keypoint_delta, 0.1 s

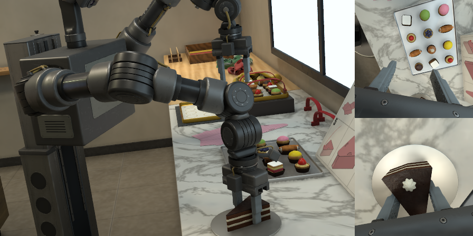R 107 561 1076, 0 100 0, 60 0 -80, 48. L 140 302 1456, 2 100 3, 90 0 -43, 66. Base. Camera 584, -3 27 96, 99 11 0

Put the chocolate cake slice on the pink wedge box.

R500500500504501494496501505 L500500500 B500500500
